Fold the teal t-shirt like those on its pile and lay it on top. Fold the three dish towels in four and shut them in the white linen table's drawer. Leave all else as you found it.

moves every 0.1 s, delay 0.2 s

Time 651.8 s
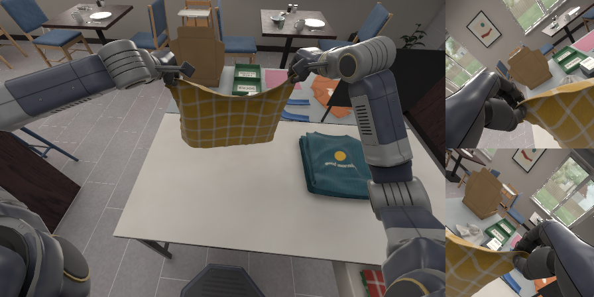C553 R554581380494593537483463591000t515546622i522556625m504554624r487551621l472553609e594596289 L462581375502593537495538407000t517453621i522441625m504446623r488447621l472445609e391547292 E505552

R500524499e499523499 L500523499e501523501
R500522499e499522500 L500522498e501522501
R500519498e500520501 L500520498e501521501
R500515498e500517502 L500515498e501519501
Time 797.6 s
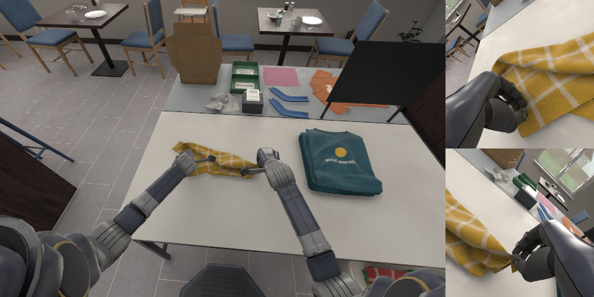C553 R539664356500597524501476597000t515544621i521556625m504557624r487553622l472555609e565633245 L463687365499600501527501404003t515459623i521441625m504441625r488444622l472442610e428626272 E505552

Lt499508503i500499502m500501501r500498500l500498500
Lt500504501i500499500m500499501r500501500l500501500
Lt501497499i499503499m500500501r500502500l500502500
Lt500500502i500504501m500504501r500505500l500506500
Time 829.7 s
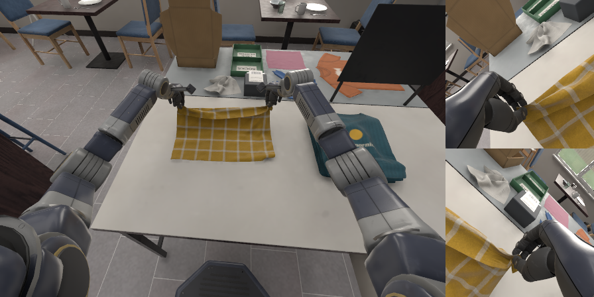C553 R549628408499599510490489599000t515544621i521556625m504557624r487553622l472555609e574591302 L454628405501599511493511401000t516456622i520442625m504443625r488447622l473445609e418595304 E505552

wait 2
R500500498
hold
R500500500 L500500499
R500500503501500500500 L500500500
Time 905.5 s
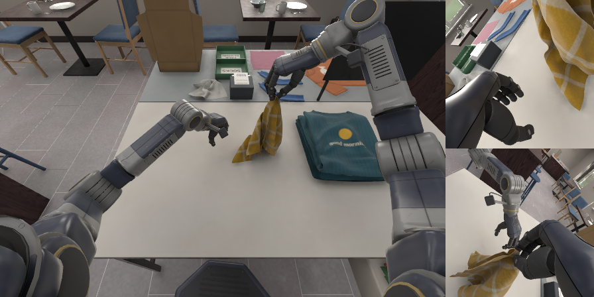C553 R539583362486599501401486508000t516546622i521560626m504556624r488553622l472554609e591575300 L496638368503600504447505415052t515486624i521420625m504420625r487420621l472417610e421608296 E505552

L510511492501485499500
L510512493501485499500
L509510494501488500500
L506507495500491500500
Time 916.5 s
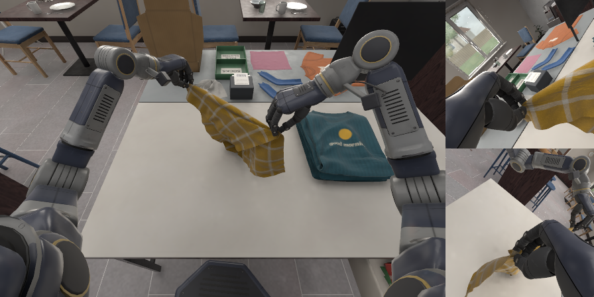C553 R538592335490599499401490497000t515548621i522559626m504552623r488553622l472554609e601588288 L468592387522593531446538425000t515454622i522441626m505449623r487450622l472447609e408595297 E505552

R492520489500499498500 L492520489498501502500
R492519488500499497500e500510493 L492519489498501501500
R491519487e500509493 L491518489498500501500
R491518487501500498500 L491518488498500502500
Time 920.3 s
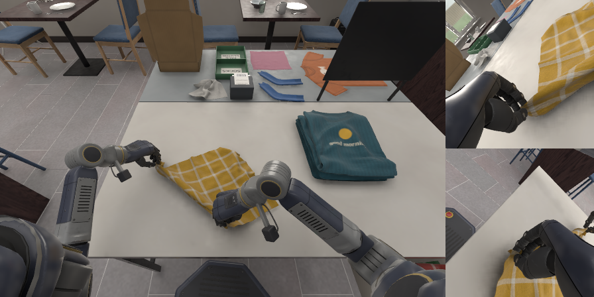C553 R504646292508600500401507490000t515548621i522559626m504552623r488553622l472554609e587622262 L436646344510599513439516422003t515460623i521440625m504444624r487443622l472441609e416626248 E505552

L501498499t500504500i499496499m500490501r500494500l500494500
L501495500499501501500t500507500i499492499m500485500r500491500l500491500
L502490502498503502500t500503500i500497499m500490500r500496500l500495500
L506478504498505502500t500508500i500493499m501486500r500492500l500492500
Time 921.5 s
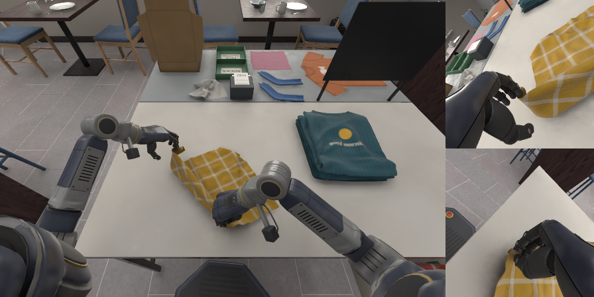C553 R505646292508600500401508490000t515548621i522559626m504553623r488553622l472554609e587622262 L450636350505600503421506438055t515485624i521417624m504412625r487420622l472418610e404616266 E505552

L532508502500510501500t500503500m500505500l500498500
Rm500499500 L525513501499509501500r500499500
R500499499501500500500 L519517500499507501500m500503500
L513518499500504501500
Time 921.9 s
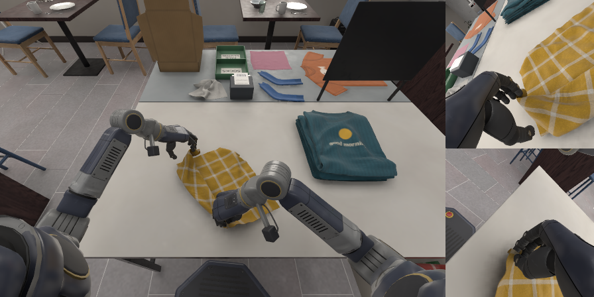C553 R504646292508600500401508490000t515548621i522559626m504553623r488553622l472554609e587622262 L465639352502600502413503451058t515488624i520417625m504415625r487417622l472415610e407614275 E505552

L508516499500502500500
L503509499
hold
L500499499501500500500
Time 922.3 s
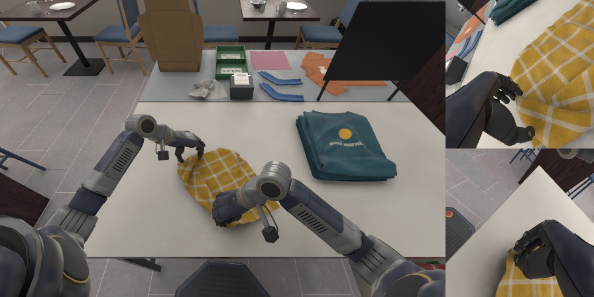C553 R504646292508600501401508490000t515548621i522559626m504553623r488553622l472554609e587622262 L469647352502600500410502456057t515489624i521417626m504417625r487417622l473415610e410615277 E505552

hold
Lt500501500m500499500r500499500l500499500
L497496498500499500500e496496500
L492491497500498500500t500503500i500498500m500498500r500497500l500498500
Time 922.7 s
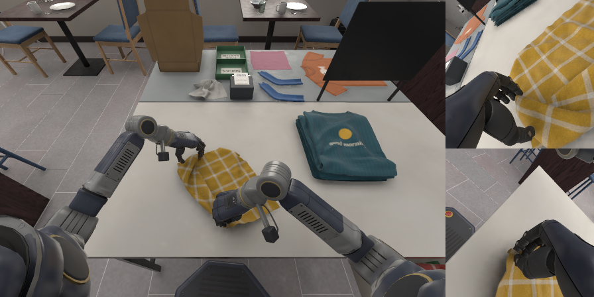C553 R504646292508600501401508490000t515548621i522559626m504553623r488553622l472554609e587622262 L470647352502600501410502456057t515489624i521417626m504417625r487417622l473415610e410615277 E505552

L487487497500497500500t500502500r500498500
L485485496500496499500t500503500i500497500m500497500r500497500l500497500
L483486496500496499500
L483488496500496500500t500503500i500497500m500497500r500497500l500498499
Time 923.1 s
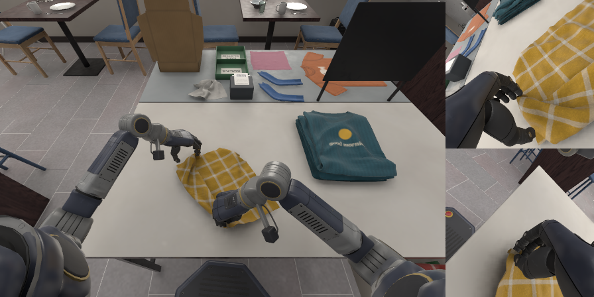C553 R504646292508600501401508490000t515548621i522559626m504553623r488553622l472554609e587622262 L465643352502600501412502453061t515491624i521415626m504415625r487415622l472412610e408615275 E505552

R501500499 L482491496501496500500
L482495495501496500500t500503500i500497500m500497500r500497500l500496499
L482498495500496499500
L481500494500496499500t500504500i500497500m500497500r500497500l499494498
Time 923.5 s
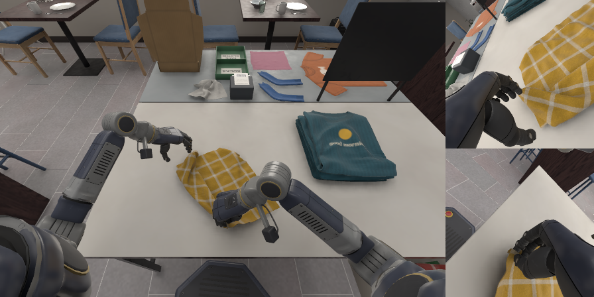C553 R505646292508600501401508491000t515548621i522559626m504553623r488553622l472554609e587622262 L457639350503600502415504448067t515494624i521412626m504412625r487412622l473413610e406615271 E505552

L480501493500496500500t500503500
L480502493501497500500t500503500i500497500m500497500r500497500l500496499e496503487
L480503494501497499500t500502500e497503486
L480504494500496499500t500503500i500497500m500497500r500497500l500497499e499503487
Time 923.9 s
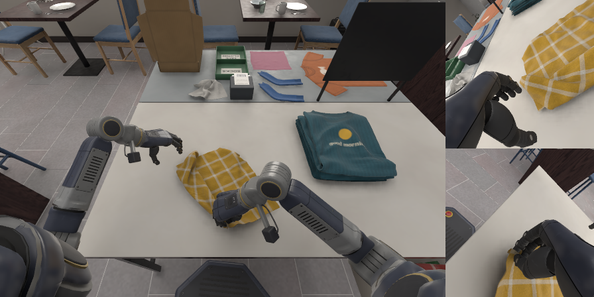C553 R505646292508600501401508490000t515548621i522559626m504553623r488553622l472554609e587622262 L449639348504600503418505442074t515498624i521409626m504409625r487409622l472408608e405617266 E505552

L480504494500496499500
L480504494501497500500t500503500i500497500m500497500r500497500l500497499
L480503496501497500500
L480503498500497500500t500502500i500498500m500497500r500497500l500498499
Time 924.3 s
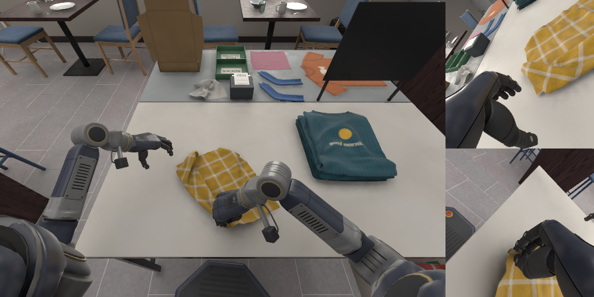C553 R505646292508600501401508490000t515548621i522559626m504553623r488553622l472554609e587622262 L440641345505600504422507438080t515501624i521406626m504406625r487405622l472404607e405618259 E505552

L480504500500497500500
L480504502500498500500t500502500i500498500m500498500l500498499
L480504504500498500500
L481504506m500499500r500499500
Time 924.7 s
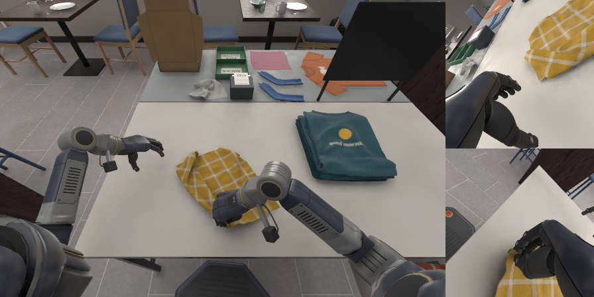C553 R505646292508600501401508490000t515548621i522559626m504553623r488553622l472554609e587622262 L431643345505600505425507435085t515503624i521403626m504403625r487402622l472403606e405619256 E505552

L481502507500499500500
L481501507
L482500508500499500500e491491506
L483499508
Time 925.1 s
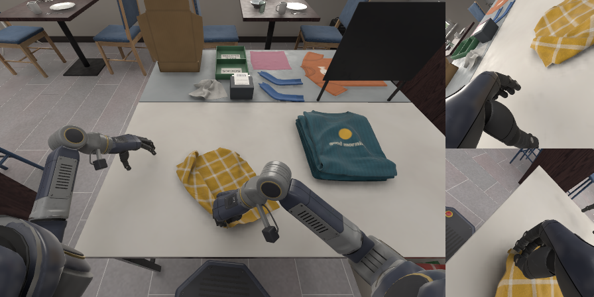C553 R505646292508600501401508490000t515548621i522559626m504553623r488553622l472554609e588622262 L422645348506600505426507433088t515504624i521402626m504402625r487402622l473403606e403617257 E505552

L486499507
L490499505
L496499502
hold
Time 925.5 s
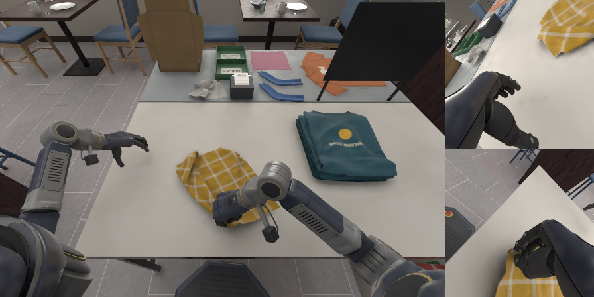C553 R505646292508600501401508490000t515548621i522559626m504553623r488553622l472554609e588622262 L415645352506600504426507433088t515504624i521402626m504402625r487402622l473403606e400613260 E505552

hold
hold
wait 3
L507494499500502501500
L514487499500504501500r500501500l499500500
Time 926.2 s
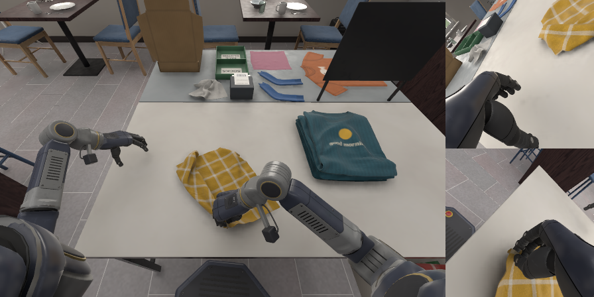C553 R505646292508600501401508490000t515548621i522559626m504553623r488553622l472554609e588622262 L414645352506600504426507433088t515504624i521402626m504402625r487402622l473403606e399613261 E505552

L521481499500505501500t501494501i500502500m500501500
L527478499500506501500t500497500m500503500r500502500l500501500
L530478499499507501500t500496501i500501500m500501500
L530481499499508500500t500491501i500504501m500503500r500503500e496491514
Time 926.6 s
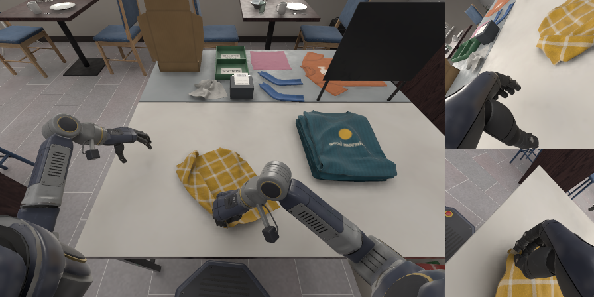C553 R505646292508600501401508490000t515548621i522559626m504553623r488553622l472554609e588622262 L419640352505600504423506436086t515503625i521403626m504402625r487402622l472404607e399612263 E505552

L530484499500508500500t500499500i500501500m500501500l499498499
L531488499500508501500t500494500i500503500m500503500r500503500l499498499
L531492499499508501500t500505499i500497499m500501500
L532496499499508501500t500497500i500501500m500503500r500502500l499499500
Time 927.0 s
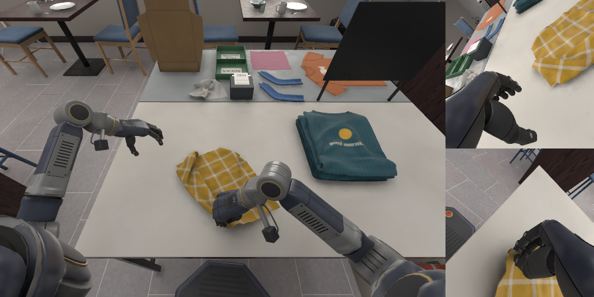C553 R505646292508600501401508490000t515548621i522559626m504553623r488553622l472554609e588622262 L434631352504600503415505447076t515497625i521406626m504405625r487405622l473408608e397609268 E505552

L535499499500508500500t500502499i500501500
L538501499500509500500t500498500i500502500m500501500r500503500l500499500e507497516
L540502499500510501500t500491500i500505500m500503500
L539503499500510501500t500499500i500503500m500504500r500503500l500502501
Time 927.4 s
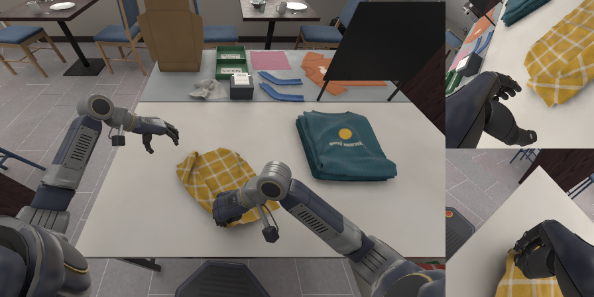C553 R505646292508600501401508490000t515548621i522559626m504553623r488553622l472554609e587622262 L448630352503600501409503458074t515496625i521407626m504408625r487407622l472407608e400608275 E505552

L535505499500510500500i500503500
L528507499500510500500t500500499r500502500
L519510498500507500500t500501500m500501500
L512515498500504500500t500497500i500501500m500502500r500502500l500501500
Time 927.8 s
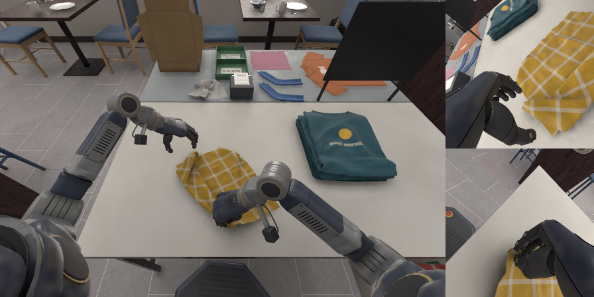C553 R505646292508600501401508490000t515548621i522559626m504553623r488553622l472554609e587622262 L464632352502600500404502473068t515494625i521410626m504411625r487410622l472409609e404606283 E505552

L508524497t500490500i500506500m500505500
L505531497t500501500i500499500m500501500l500501500e505510493
L503529498t500496500i500502500m500502500
L501522498t500505500i500499500m500499500l499496499
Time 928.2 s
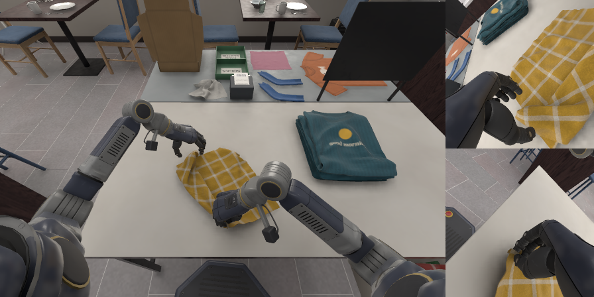C553 R505646292508600501401508490000t515548621i522559626m504553623r488553622l472554609e587622262 L470641352502600500402502478059t515488625i521414626m504415625r487412622l473413610e408609284 E505552

L501512498m500499500l499496499
Ll499496499
Ll500499500
hold
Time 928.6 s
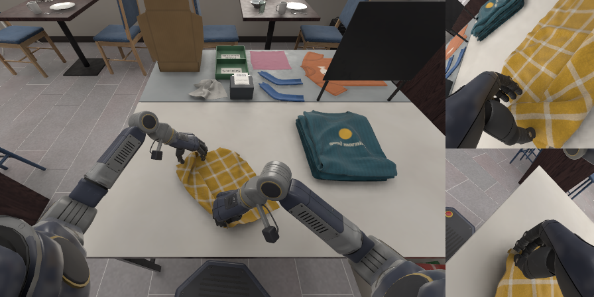C553 R505646292508600501401508490000t515548621i522559626m504553623r488553622l472554609e587622262 L470649351502600500402502478063t515492625i521413626m504414625r487413622l472411609e409612281 E505552

hold
hold
L500499500
hold
L500499499
L500499499
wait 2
Li500499500r500503500l500503500
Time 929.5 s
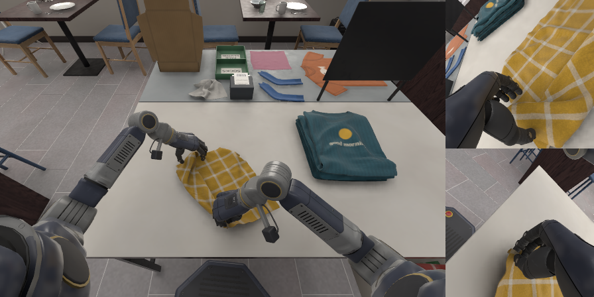C553 R505646292508600501401508490000t515548621i522559626m504553623r488553622l472554609e587622262 L470649352502600500402502478064t515492625i521413626m504414625r487413622l472411609e409612281 E505552

Lt500495500i500501500m500502500
Lt500498500
Li500503500m500502500
Lt500497500i500501500m500502500r500504500l500503500
Lt500490499i500504500m500503500
Lt500498500m500503500r500502500l500502500
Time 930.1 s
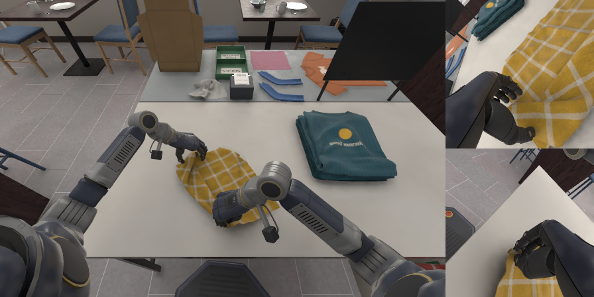C553 R505646292508600501401508490000t515548621i522559626m504553623r488553622l472554609e587622262 L470649352502600500402502478060t515490625i521415626m504415625r487415622l472414609e409612281 E505552

Li500503500
Lt500501500i500504500m500504500r500502500l500502500
Lt500495500i500501500m500501500r500504500l500504500
Lt500498500i500503500m500502500r500502500l500502500
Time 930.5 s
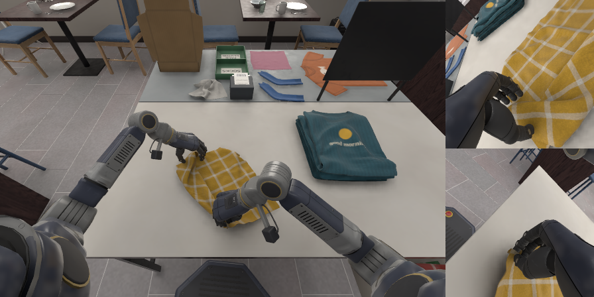C553 R505646292508600501401508490000t515548621i522559626m504553623r488553622l472554609e587622262 L470649352502600500402502478053t515487625i521418626m504419625r487418622l472417609e409612281 E505552

Lt500495499i500503499m500502499r500506500l500505500
Lt500499500i500504500m500504500r500502500l500502500
Lt500496500i500502500m500501500r500504500l500504500
Lt501490499i500505500m500502500r500503500l500503500
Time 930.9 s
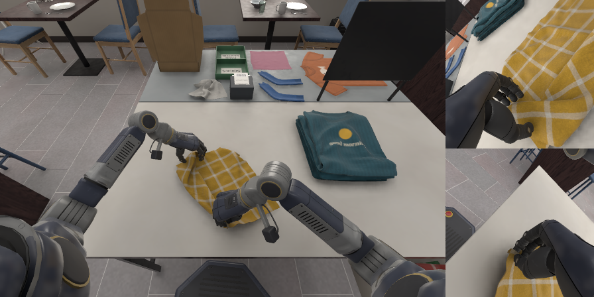C553 R505646292508600501401508490000t515548621i522559626m504553623r488553622l472554609e587622262 L470649352502600500402502478045t515482624i521422625m504422625r487423622l472422609e409612281 E505552

Lt501484497i500508499m500504499r500504500l500504500
Lt501484496i500509498m500506499r500504500l500503500
Li500507499m500506500r500504500l500504500
Lt500493498i500506499m500505499r500505500l500504500
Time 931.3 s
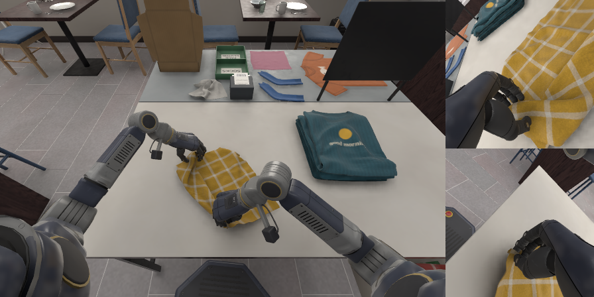C553 R505646292508600501401508490000t515548621i522559626m504553623r488553622l472554609e587622262 L470649352502600500402502478028t516470623i521429625m504425625r487427622l472426609e409612281 E505552

Lt500496500m500504500l500504500
Lt500496500i500504500m500504500r500504500l500504500
Lt500496500i500503500m500503500r500503500
Lt500496499i500504499m500504499r500504500l500504500
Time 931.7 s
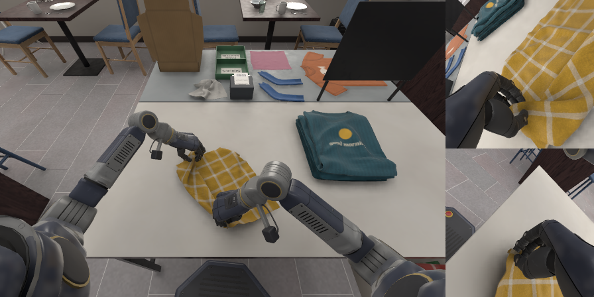C553 R505646292508600501401508490000t515548621i522559626m504553623r488553622l472554609e587622262 L470649352502600500402502478013t516461620i520436624m504431624r487432622l472430609e409612281 E505552

Lt500496499i500504499m500504499r500504500l500504500
Lt500496499
Li500502500m500502500r500502500l500502500
Li500502500m500502500r500502500l500502500
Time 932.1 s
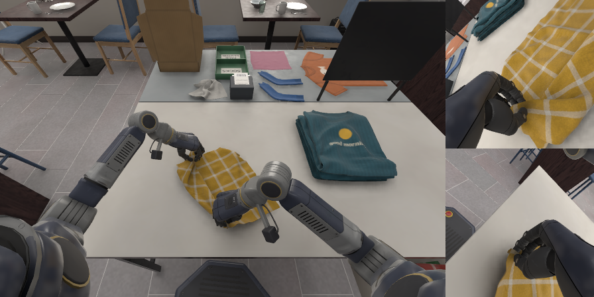C553 R505646292508600501401508490000t515548621i522559626m504553623r488553622l472554609e587622262 L470649352502600500402502478004t516457620i520440623m504436623r487437622l472435609e409612281 E505552

Lt500497499i500503499r500502500
Lm500502500r500502500l500502500
Lt500496499i500503499
hold
Li500504500m500501500r500501500l501501500
Lt500496499m500502500
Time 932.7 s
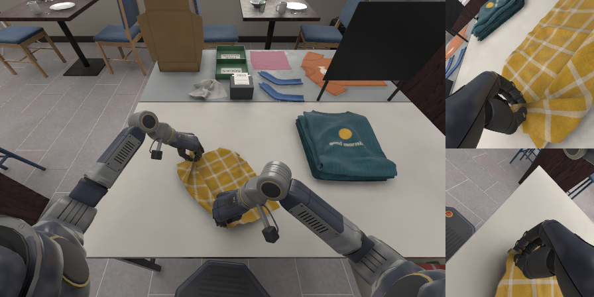C553 R505646292508600501401508490000t515548621i522559626m504553623r488553622l472554609e587622262 L470649352502600500402502478001t516455620i521441623m504439624r487440622l472438609e409612281 E505552

Li500505499r500502500l500502500
Lt500494498m500502500
Li500505499m500502500r500502500l500502500
hold
Li500506498m500502499
Lt500493497m500503499r500501500l500501500
L500499499i500506498
L497495498501500499500r500501500
L493490497501499498500
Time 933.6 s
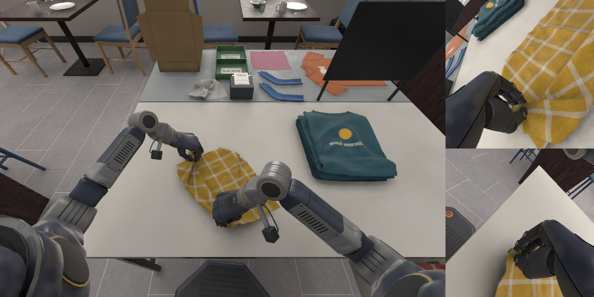C553 R505646292508600501401508490000t515548621i522559626m504553623r488553622l472554609e587622262 L470649352502600500402502478000t516456621i521441624m504441624r487443622l472442609e409612281 E505552

L489486495501497497500
L487484494501496496500
L485484493501496495500i499507498
L485487493501496495500
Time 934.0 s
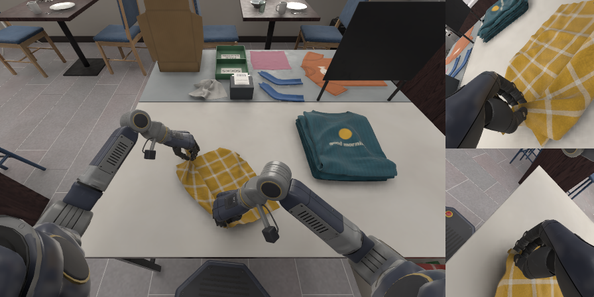C553 R505646292508600501401508490000t515548621i522559626m504553623r488553622l472554609e587622262 L466644350505600502403506475000t517456621i521441625m504442624r487444622l472442609e408612279 E505552

L485492493501496496500
L485495492501496496500t500492498r500501500l500501500
L484497491502496495500e498507480
L484500491503495494500t500492497e500508478
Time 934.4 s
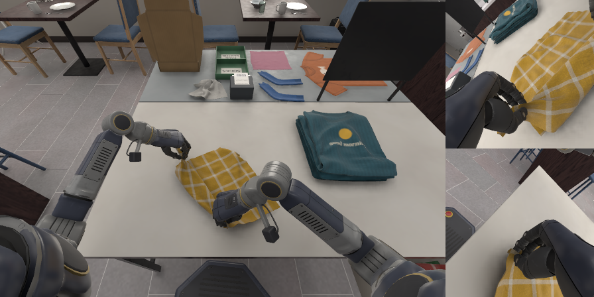C553 R505646292508600501401508490000t515548621i522559626m504553623r488553622l472554609e587622262 L460640348512599504406513470000t516456621i521442625m504442624r487444622l472442609e406615272 E505552

L483502490502495494500t500491497i500508497m500503499r500501500l500501500e504510477
L483503490502496494500
L483504489503496494500
L483506489503495494500i499509497m500504499
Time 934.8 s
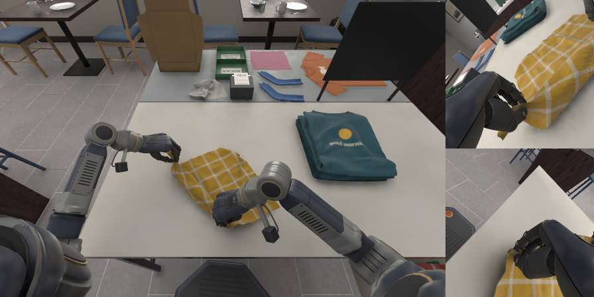C553 R505646292508600501401508490000t515548621i522559626m504553623r488553622l472554609e587622262 L453640344521597509410523464000t516455622i521441625m504441624r487445622l472443609e407619262 E505552

L483508488502495494500
L484510488502495494500r500501500l500501500
L486510490502496495500i500510497
L490508492501498497500
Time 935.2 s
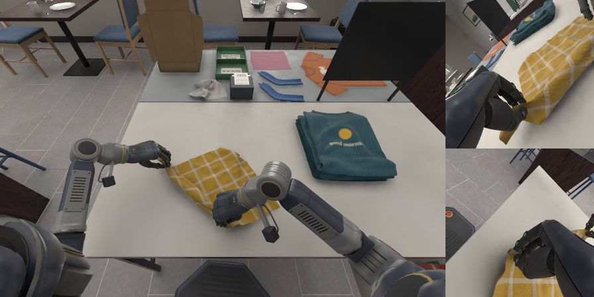C553 R505646292508600501401508490000t515548621i522559626m504553623r488553622l472554609e587622262 L445643339529594515415533458000t516455622i521441625m504442625r487446622l472444609e412624252 E505552

L495505495501499498500t501491496
Lt500490496
Lm500504499
L501499500499500501500
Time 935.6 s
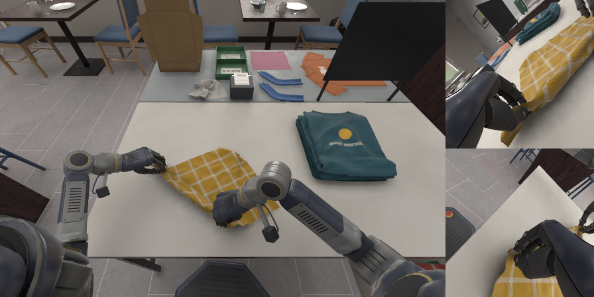C553 R505646293508600501401508490000t515548621i522559626m504552623r488553622l472554609e587622262 L442646337534592518419538456000t517456622i521441625m504442625r487446622l472445609e417627247 E505552

hold
L500499499m500504498r500501500l500501500
hold
hold
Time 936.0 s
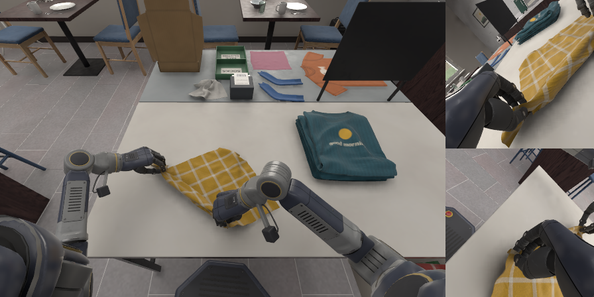C553 R505646293508600501401508490000t515548621i522559626m504552623r488553622l472554609e587622262 L442646337533593517418537456000t517456622i521441625m504443625r487447622l472445609e417627247 E505552

Lt500491497
Lt500492497i499509497
Lt500494498i499508498m500502499r500499500l500499500
Lt499501500i499504499m500500499r500496500l500496500
Lt499508501i500501499m500498500r500494500l500494500
Lt499509502i500499500r500494500l500494500
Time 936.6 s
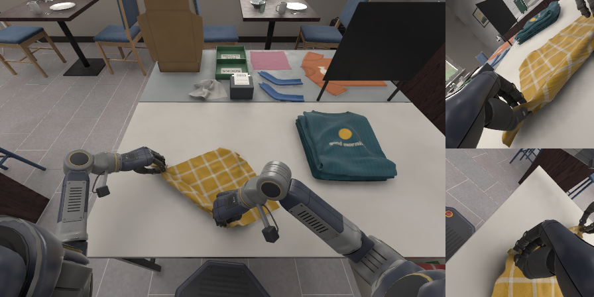C553 R505646293508600501401508490000t515548621i522559626m504552623r488553622l472554609e587622262 L442646337533593517418537456000t517456623i521441626m504443625r487447622l472445609e417627247 E505552

Lt499509502i500498500
L501499499t499505501r500498500
Lt500505500i500496500m500496500r500496500l500496500
Lt500503500
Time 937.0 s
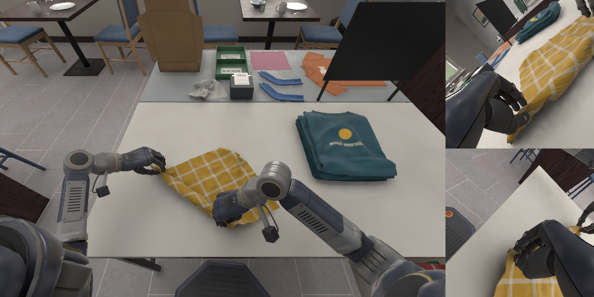C553 R505646292508600501401508490000t515548621i522559626m504553623r488553622l472554609e587622262 L442646337533593517418537456010t515466625i521441625m504441625r487441622l472439609e417627247 E505552

hold
hold
Lt500504500i500497500m500496501r500496500l500496500
Li500497500
Lm500497500
